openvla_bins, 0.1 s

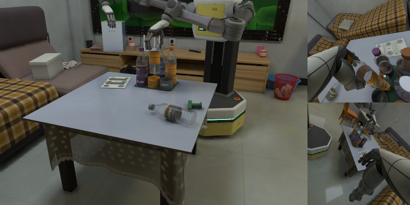R -333 -611 1924, 2 91 42, 43 37 -82, 99, tips 9 -7 133, 25 109 135, 6 109 135, -12 109 131. L 9 -321 1394, 1 91 40, 90 -19 39, 58, tips 14 -20 134, 24 -97 138, 6 -91 135, -11 -93 131. Base. Camera 1022, 0 -92 -40

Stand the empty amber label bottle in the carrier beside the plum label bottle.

128 128 128 128 128 128 245 128 128 128 128 128 128 128 128 128 128 128 128 128 130 135 128 128 128 105 128 128 128 128 128 128 128 128 128 128 128 128 128 128 128
